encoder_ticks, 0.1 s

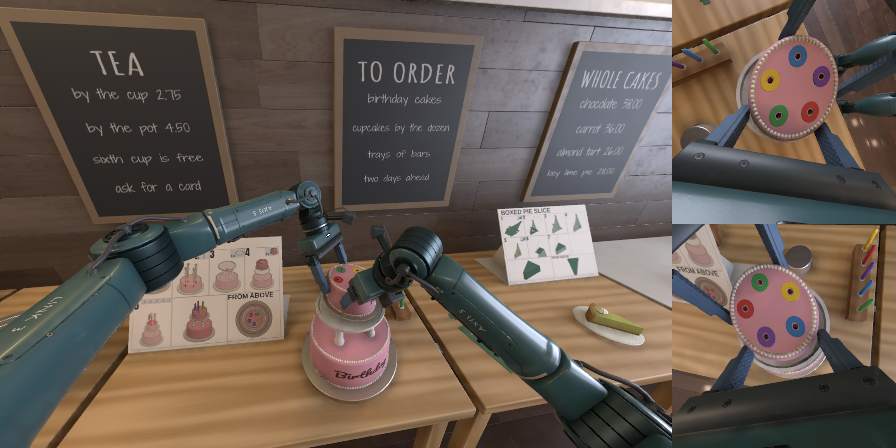R joints 60 12 -51 102 -135 93 26, 514 31 233, 44 35 -82, 64 -77 1, 87. L joints 92 26 -86 62 -68 88 -70, 562 104 238, -13 -37 -92, -95 31 1, 89. Torso joints 392. Base. Camera 121 18 575, 90 17 -40, 19 -98 0
2736,2186,1463,3208,514,3109,2342,87,3100,2338,1071,2758,1270,3051,1247,89,392,0,0,2048

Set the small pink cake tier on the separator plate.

2744,2178,1459,3195,516,3115,2338,84,3088,2336,1077,2746,1284,3054,1234,86,392,0,0,2048
